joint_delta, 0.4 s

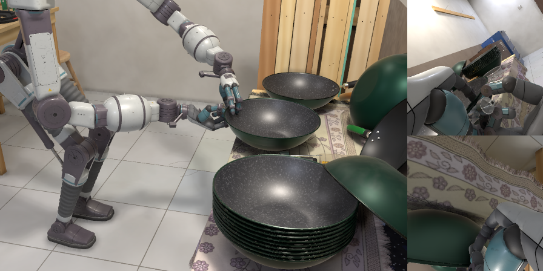R joints 29 5 -42 88 -90 -28 -63, 668 81 637, 87 0 50, 46 40 -79, 0, tips 25 46 133, 28 69 135, 9 55 82. L joints 61 50 -62 93 134 -22 -90, 673 107 630, 25 -48 -84, -37 76 -54, 34, tips 19 -35 156, 30 -111 155, 2 -69 152. Torso joints 394. Base. Camera 923 -1478 1347, -20 87 -46, 97 23 2

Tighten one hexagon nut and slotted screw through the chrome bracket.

Rt500503499i500498499m500500500 L507511509500501485510506t500507500i500500500m500500499 B500500500
